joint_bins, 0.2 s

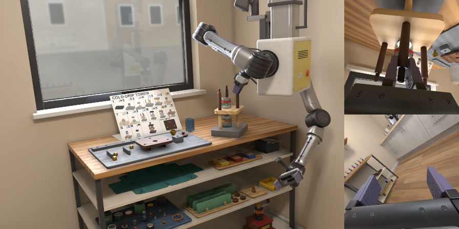R joints -29 -6 -57 57 -60 44 -130, -97 238 682, -7 100 5, 85 8 -52, 94. L joints 118 -6 -110 133 75 -78 145, 303 -51 1060, 51 3 -86, -7 100 -1, 19. Torso joints 452. Base. Camera -595 1670 1344, 62 -76 -21, -78 -62 -6

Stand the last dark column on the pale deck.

128 128 128 128 128 128 128 255 128 128 128 128 128 128 128 85 128 128 128 128
